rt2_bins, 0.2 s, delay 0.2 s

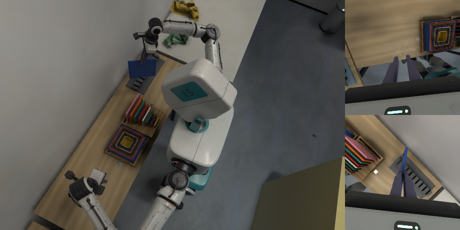R 487 -321 1108, 21 15 -97, 57 -82 0, 7. L 345 365 1088, 0 -21 -98, 0 -98 21, 24. Base. Camera 94 427 2172, 9 -43 -90, -91 -39 10

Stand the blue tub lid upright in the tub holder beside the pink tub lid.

0 125 155 123 129 128 157 255 128 128 128 128 128 128 206 128 128 128
